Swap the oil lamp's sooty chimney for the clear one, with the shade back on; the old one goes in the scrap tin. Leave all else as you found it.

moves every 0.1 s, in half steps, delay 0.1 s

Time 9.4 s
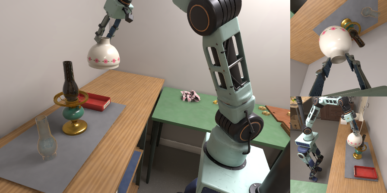C527 R458534450454583530445500417056e542495360

R506600501498502499500
R501602498
R498604499
R498602499
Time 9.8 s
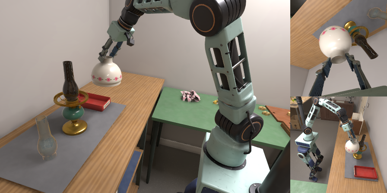C527 R460557451454584530444499417056e542495357

R500602500
R498602499e481512512
R500602500e478512517
R500600500e474516519
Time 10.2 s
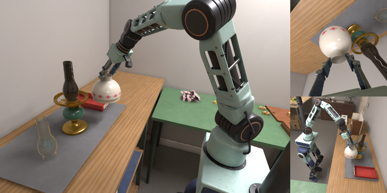C527 R460583451455584531444500417056e536498359

R498600499e463524515
R497598498e449538504
R497582498e446546493
R500568500e449548488
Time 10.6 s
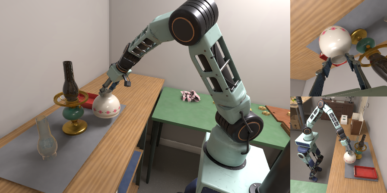C527 R460605451455584530443500418056e527506361

R500548500e459542487
R499536497e466534487
R498524499502500501500e479522492
R500518500
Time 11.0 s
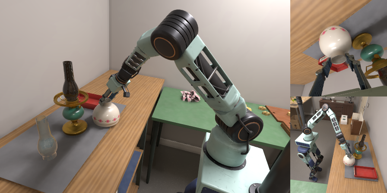C527 R460616451455584531443500418056e519513359

R502510501
hold
hold
R502502501498500499524
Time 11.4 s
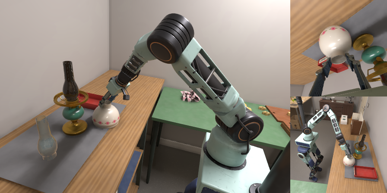C527 R460617451455584531443500418056e519513359

hold
hold
hold
hold
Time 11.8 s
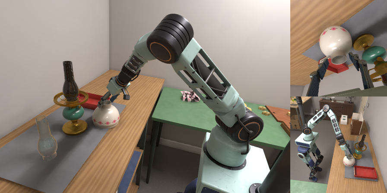C527 R460618451455584531443500418080e519514359

hold
R501494498500500500505
R502484497502500501500
R505462496501500503517
R510438495502500504500
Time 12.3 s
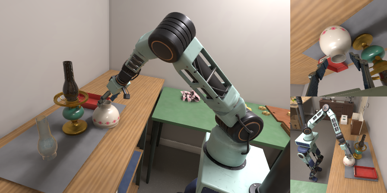C527 R460613451454583531443500418091e521511358

R514418492502500504523
R514406488504500505500
R506402483504498505522
R492404474504496505500
